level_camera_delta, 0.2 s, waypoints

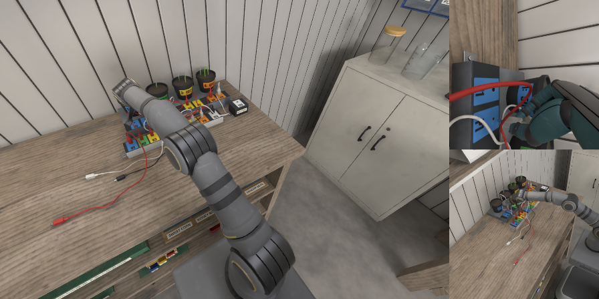R -326 484 630, 26 85 47, -87 -1 49, 1, tips 13 29 104, 14 48 105, 6 37 53. Base. Head -30 49. Camera 570, 0 75 66, 100 0 0

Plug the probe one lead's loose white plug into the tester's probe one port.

R501505498499500501500t501518493i504481491m500500501 B500501500 E502500
